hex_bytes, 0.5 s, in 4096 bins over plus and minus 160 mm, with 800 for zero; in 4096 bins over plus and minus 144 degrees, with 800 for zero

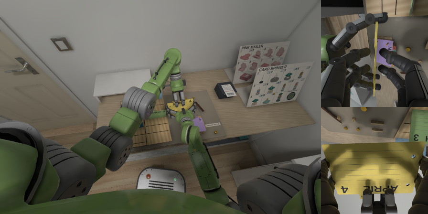R 122 658 392, -3 52 85, -98 16 -13, 126, tips 18 -81 141, 18 81 141, -18 81 141, -18 -81 141. L 109 621 398, 19 85 -49, -3 50 86, 16, tips 18 16 147, 18 -16 146, -18 -16 146, -18 16 146. Base. Camera 850, 0 86 52, 100 0 0

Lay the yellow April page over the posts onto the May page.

9357D58057FA81C8010008008008008008008008008008008008008008E17E458B7D180E7F8DF9800800800800800800800800800800800800800800800
